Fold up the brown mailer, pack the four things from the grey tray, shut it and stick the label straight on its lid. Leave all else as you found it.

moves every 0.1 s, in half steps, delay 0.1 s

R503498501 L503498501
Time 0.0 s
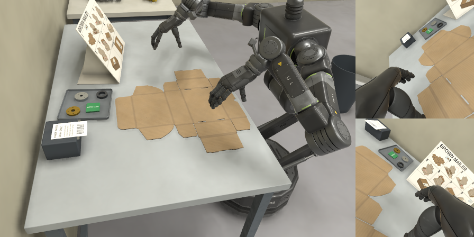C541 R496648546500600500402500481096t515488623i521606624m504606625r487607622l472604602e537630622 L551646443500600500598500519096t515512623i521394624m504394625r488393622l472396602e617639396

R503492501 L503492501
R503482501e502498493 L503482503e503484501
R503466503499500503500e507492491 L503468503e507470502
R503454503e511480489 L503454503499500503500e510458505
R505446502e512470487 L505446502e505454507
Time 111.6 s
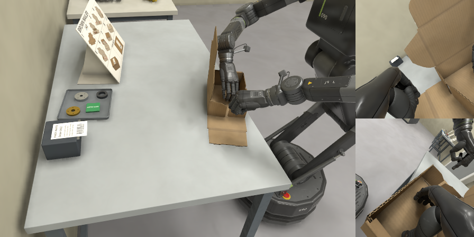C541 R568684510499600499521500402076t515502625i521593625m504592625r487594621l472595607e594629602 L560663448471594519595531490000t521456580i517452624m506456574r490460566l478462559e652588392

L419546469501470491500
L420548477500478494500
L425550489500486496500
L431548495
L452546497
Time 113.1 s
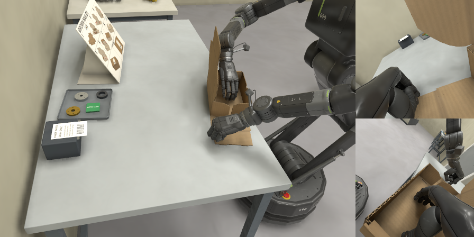C541 R568683511500600499522499402078t515500625i521593625m504593625r487594621l472595607e594629603 L545685439473595513595525518000t521456580i517451625m506456574r490460566l478462559e638604403

L567502491499482498500i500502499
L565502496500482500500
L561502498500482500500i501503499e535504484
L554502501499486498500
L544500502499490498500
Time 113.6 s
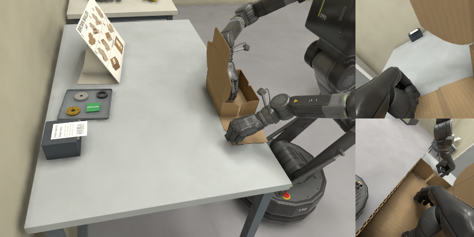C541 R568683511500600499522499402079t515500625i521593625m504593625r487594621l472595607e594629603 L560685437471595508591525532000t521456580i517452625m506456574r490460566l478462559e649606398

L529482502500494500500i500503499
L514456499499498503500i500503499
R503504501 L520446503495502508500i499499500
R503512501 L543454511491506514500
R503516501 L569470518486510520500e551498482
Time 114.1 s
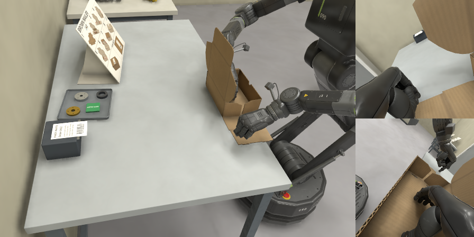C541 R567684510500600499521498402079t515500625i521593625m504593625r487594621l472595607e594629603 L566678437467594506589529534000t521456580i518454624m506456574r490460566l478462559e654603394

R501518504 L585476520482512526500e559504486
R502518506t500502500m500501500 L590484523481512529500e562512489
Rt500503500 L589486525482512531500e559516492
Rm499501501 L583492526484510532500e550518496
Rt500504500m499502501 L580496525487510533500e541522501
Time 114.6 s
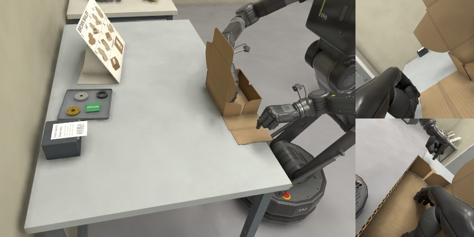C541 R568684510499600499521499402081t515497624i521593625m504593624r487594621l472595607e594629602 L587673441447585496583553520000t521456580i517453624m506456574r490460566l478462559e668605391

L575502522487508533500
Rt500504500 L573506521490506534500
Rt500505501 L573508521490506534500
Rm500501501 L569508523490506534500
Rt501505501 L550506517492506524500
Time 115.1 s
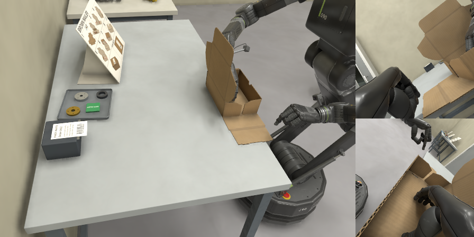C541 R568684510499600499522499402080t515498624i521593625m504594625r487594621l472595607e594630602 L605672446425565492565576509000t521456580i517453624m506456574r490460566l478462559e676612392

hold
Rm500501502
hold
Rt501506501
Rm500502501 Lt500500501i500498501
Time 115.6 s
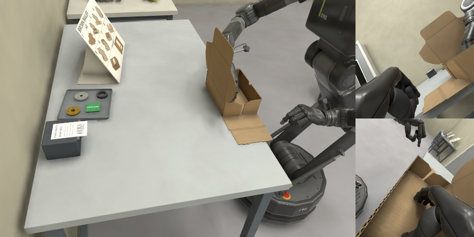C541 R567684510499600498521498402080t515498624i521593625m504594626r487594621l472595607e594630602 L609673448419559492558581506000t521456580i517453624m506456574r490460566l478462559e678615394

Lt499499511i499486504m500500508r500501503l500500501
Rt501506501 Lt497513534i500472505m499495527r500503519l500502510
Rm499502501 Lt495539542i502455501m498462547r498481546l499494534
Rt501507501 Lt495551530i504458497m499440540r496448551l496464547
Lt497541511i502475497m500446521r497434533l493436531
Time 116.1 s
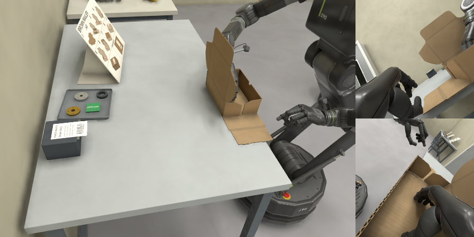C541 R567684510499600498521498402080t515499624i521593625m504594626r487594621l472595607e594630602 L609673448420559492559581506037t517478621i518415629m505438615r489454602l477462584e678615394

Lt499523499i502486496m499471503r500452509l496446509
Lm499490499r501482499l498471495
Rm499501500 Lt500504499r501493498l500491496
Rt501507501 L498500501l500496498
hold
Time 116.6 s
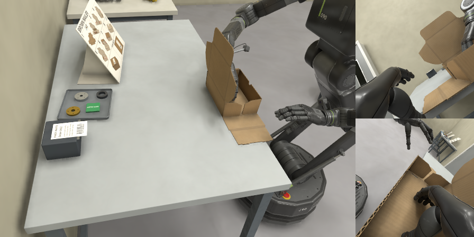C541 R568684510499600498522498402080t515499624i521593625m504594625r487594621l472595607e594630602 L609673448420559492559581506096t515512623i521394624m504394625r488395622l472399604e678615394

L501516497501500502500t500498500i500502501m500502500r500502500l500498500
Rt501508501 L507556491500504506500e485528517
Rm500501501 L511592485499508509500e479548528
L513608484499510509500e480560536
L511608489498508507500e483564543
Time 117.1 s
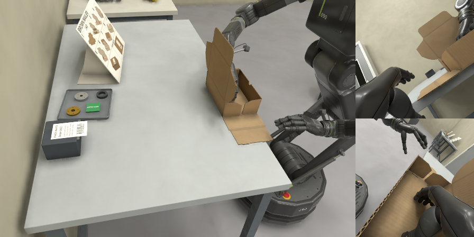C541 R568684510499600499522499402080t515499624i521593625m504594625r487594621l472595607e594629602 L611685446417555495555584504096t515510623i521396625m504396625r488396622l472399604e676620397

L504600494e484562547
Rt501508501 L492582497e485554544
L476558494e483536533
L466530494
L465502492
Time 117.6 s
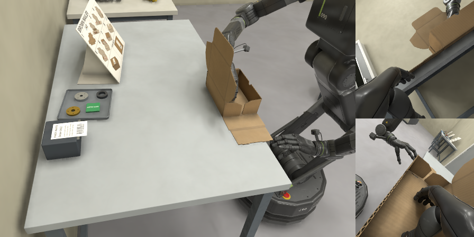C541 R567684510499600499522499402080t515500625i521593625m504594625r487594621l472595607e594629602 L610705444415552497552585502096t515510623i521396625m504396625r488396622l472399604e671635407

L472474494
L483442496500500496500
L491420499500500496500
Rm499500500 L491408505500500494500
L491412514500500494500e511442461
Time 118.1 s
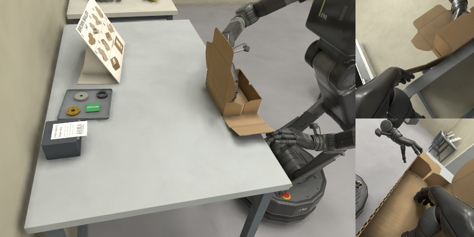C541 R567684510499600499522499402080t515499625i521593625m504594625r487594621l472595607e594629602 L605694443416555497555584502096t515510623i521396625m504396625r488396622l472399604e671628402

L488414524500500496500
L486420536500500496500
Rm500500501 L484424547500498496500t500500501
Rt502509500 L481430557500498496500i501499500
L480438566501496497500
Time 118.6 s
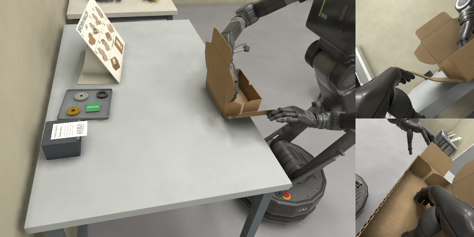C541 R568684510499600499522499402080t515499624i521593625m504594625r487594621l472595607e594629602 L602674451419559496559581503096t515510623i520397625m504396625r488396622l472399604e674617395

L479448568500494496500t500497501i501501500m500501500r500503500l500501500e465522516
L476460570501492491500t500493502i500501500m500502500e454532524
Rt501509501 L470470567504490488500t500487503i500503501m500504501r500503500e448538533
L467482558506486487500t500480503i500505501m500505501l499498499e449544541
Rm499499501 L470490550503486492500t500475502i500508502m500507501
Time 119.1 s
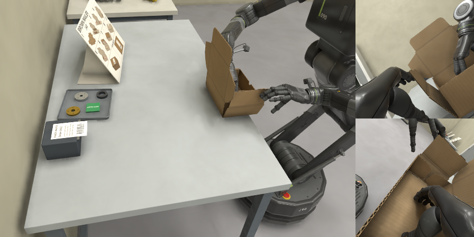C541 R567684510499600498522499402080t515499624i521593625m504595625r487594621l472595607e594629602 L597664467424564492564577509085t515501626i521403627m504399625r488399622l473403606e665623400

Rt501510501 L480500542500492504500t500481500
L485506538498496516500t500494499i500502500m500502500r500501500l499499499
L483506534496498519500t500502499m500501500
Rt501510501m499498501 L478506538t500504499i500500499r500503500l499500500
Rt501510502 L471504541502500493500t501500499i500502499m500503499l500499499e467516532
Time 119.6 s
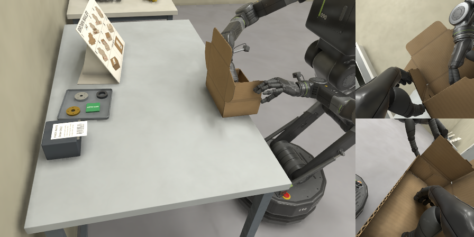C541 R567684510499600498522499402080t515499624i521593625m504595625r487594621l472595607e594629602 L592664477420559486558581512060t512482626i520410628m504404626r488400621l472404607e657633411

L464506544505502479500r500503500l500499500e461508528
Rm501501501 L460506546507502469500t509504500i501502499m500503499e461504526
Rt502510501 L465508537510502464500m500502500r499506500l500501500e467500519
Rm502502501 L470508529509502462500t503505499i502498499m500501500r499504500l500501501e469494514
R505520502t502509501m502502501 L476510520508502460500t503508499i502497499m500499500e471492509
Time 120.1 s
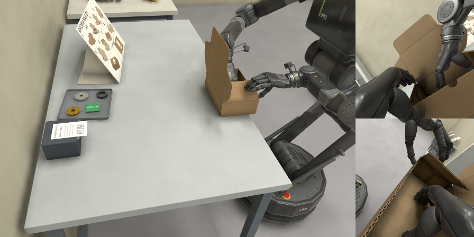C541 R567684510499600499521499402078t515501625i521593625m503592625r487594621l472595607e594629602 L586666487435575490573566516065t512489625i519411626m504408625r487406621l473405607e649636417

Rm502502501 L477512513508500460500t502509499i501496499r500499500l500501501e474488506
Rt502508501m502502501 L480512510510500460500t501508500i501498500l500500501e475486503
L483512507509500462500t500504500e477486502
Rt502507500 L486508501506504459500e475480497
Rm502502500 L486496497503510452500l500500501e468464489
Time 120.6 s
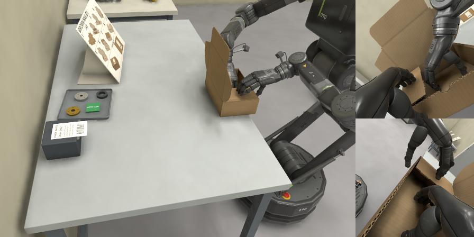C541 R567684510499600499521499402077t515501625i521593625m504593626r487594621l472595607e594629602 L582669490462593496591538519078t515500624i521407625m504407625r487406621l472406607e643633419

L489486494500514455500l500502501
Rm502503500 L495488493500510472500l500500501
Lm500500501
Rt501507501
Ll500499500
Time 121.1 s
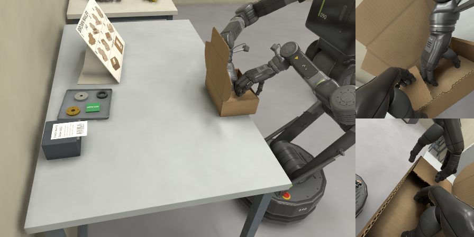C541 R567684511499600499521499402078t516501624i521593625m505594625r487594621l472595607e594629602 L582668489486599498598514512078t515499624i521407625m504407625r487406621l472407607e637627417

Rt501506501 Lt500499500i500501500r500501500l501502501
L495496493501514485500l500501501
Rm500502501 L493490488501532465500m500501500l500499500
L490484480500548461500i500501500r500501500l500499500
L491488478498560468500t500498500i500502500m500502500r500502500l500501500
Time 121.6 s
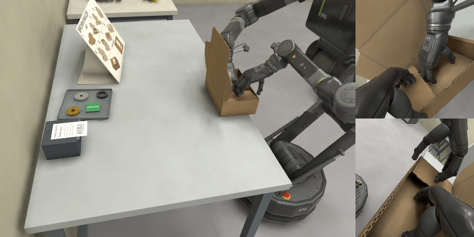C541 R567684510499600499521499402079t515500625i521593625m505594625r487594621l472595607e594629602 L581666488500600499600500498076t515499624i521408625m504408625r487407621l472406608e637623415

L491492478498566484500m500501500
L489496478500570494500t500498500m500502500r500502500l500501501
Rt502506500 L490500480503570501500t500496500i500502500r500502500
Rm499503501 L488504481504570505500t500498500m500501500l499500500
L487508484510570509500t500497500m500501500r500502500e513470478
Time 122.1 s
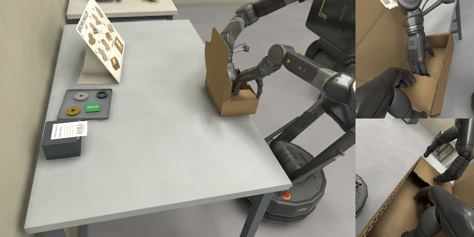C541 R567684510499600499521499402079t515500624i521593625m505594625r487594621l472595607e594629602 L580665483507600495582491444069t515495624i521410625m504412625r487410621l473409609e638611406

R505518502 L486510486513566512500t500492500i500504500m500503500r500504500l500503501
R505504507t502506501 L485512489518564512500t501484500i500508500m500504500
R504486509 L483516494520562512500t501480499i500511500m500506500r500504500l500503500
R502460512 L484520498523558510500t500503500i500502500m500500501l500502500
R501436513t500498500m500499499 L487524501525552510500t499507500i500501500m500501501r500504500
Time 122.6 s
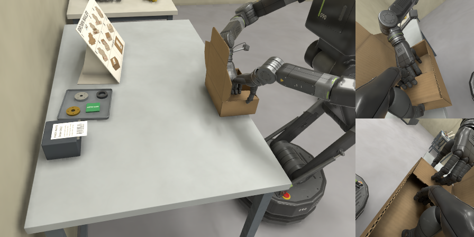C541 R567683512500600499522499402075t516505625i521593625m504595626r487594621l472595607e594629603 L575668480497600507541507409046t516481624i521420625m504418624r487415621l472413610e640607403

R501418513t499495500 L495526504508536503500t499509500i500499500l500502500
R504414516m500498499e483462522 L500522504486516497500t500499500i500502500m500502501r500501500l500501500
R502418527500504500500 L504518505474504495500i500501500m500501500r500503500l500505500
R501430540500510500500 L504518500474500495500t501492500i500503500m500501500r500506500l500506500
R499446563497518499500 L504516499476500494500i500503500
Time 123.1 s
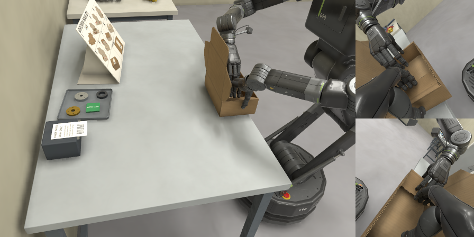C541 R567664516500600498520499402079t516500625i521593625m504594625r487594621l472595607e592621609 L574673481499600505521505402052t515486624i521420625m504419625r487419621l472418610e636611407

R496462583497526499500 L503512497481500495500
R495476598497532499500 L503510497486500497500t500495499i500505500m500504500r500504500l500504500
R495478603497534499500 L504510494489500498500t500495499r500504500l500504500
R495480603497534499500 L504508494491500499500i500504500m500504500r500504500l500504500
R494482601497534499500 L504506494493500498500t500496500i500504500m500504500r500504500l500503500
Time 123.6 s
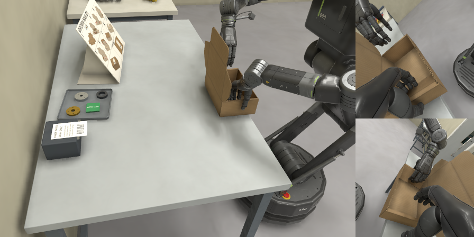C541 R566655538500600496495496400079t515500625i521593625m504594625r487594621l472595607e601613629 L574676479502600491521491403039t516478624i521425625m504422625r487426621l472424609e632609409

R497486598496536501500 L503506492493500498500i500504500l500503500
R500492592496536501500 L503504492t500496500i500504500m500503500r500501500l500503500
R501498590496536501500 L502502493496500500500t500496499i500504499m500503499r500501500l500503500
R501502585496536501500 L503502492t500495499i500504499l500503500
R502502583496536501500 L503502492i500504499m500503499
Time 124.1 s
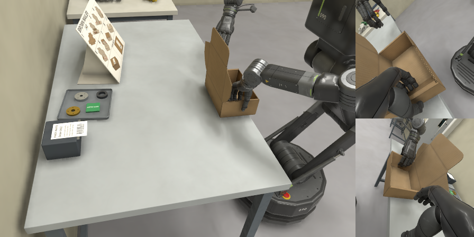C541 R565653562497600493465492407079t515500625i521593625m504594625r487594621l472595607e619599648 L574677478503599487521486403032t516475624i521428625m504427625r487429622l472429609e631608410

R501502581496536501500 L503502492t500495499i500504499m500502500r500501500
R503502557496526501500 L502502493496500500500t500494499i500505499
R502500523 L502502493493500498500t500493499m500502500r500501500
L500500496493500498500t500493499i500506500m500503500r500501500l500501500
R499498498 Lt501493498i500507499m500504499r500502500l500502500
